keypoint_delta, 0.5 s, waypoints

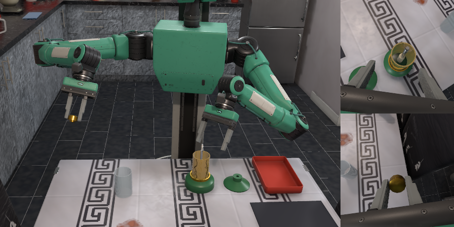R -304 543 1061, -16 79 -59, -97 -23 -5, 30. L 154 629 1054, -32 82 -48, -83 0 55, 84. Base. Camera 779, 1 44 90, 100 -2 0

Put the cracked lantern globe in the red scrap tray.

R501500500470492498529507501 L491500504498500500498500500 B500500500
